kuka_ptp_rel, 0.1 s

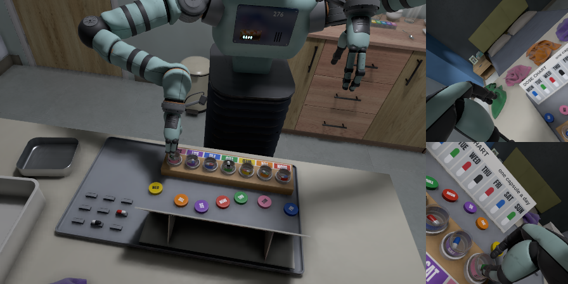R joints 46 75 -56 131 60 -88 108, 439 -261 82, 0 0 -100, 99 -15 0, 7, tips 13 25 105, 13 52 106, 6 37 60. L joints 122 65 -80 113 118 -99 107, 474 107 391, 0 0 -100, -100 0 0, 81, tips 13 10 103, 18 -89 104, 3 -90 105. Torso joints 245. Base. Camera 1042 -196 721, -71 5 -70, 0 100 7

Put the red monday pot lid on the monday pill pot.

R: GRIP(6.7)
R: SET_middle({middle_x 0.0, middle_y -0.1, middle_z 1.5})
